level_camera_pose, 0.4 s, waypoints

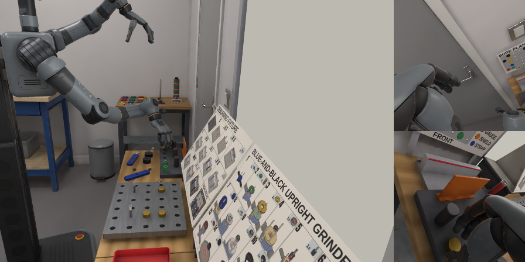R -145 544 1349, -1 100 -1, 70 0 -71, 29, tips 17 24 124, 26 70 125, 6 70 124, -13 40 67. L -281 28 1434, 0 100 0, -91 0 -42, 96, tips 17 13 122, 29 -106 123, 6 -107 125, -18 -107 121. Base. Camera 1412, 1 32 95, 100 -4 0
R464636587499600499570500429029t500500500i500500500m500500500r500500500 L430507609500600500409500458096t500500500i500500500m500500500r500500500 B500500500

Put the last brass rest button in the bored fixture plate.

R464639587499600499571500429029m500501499r500500499 L430507608 B501500500
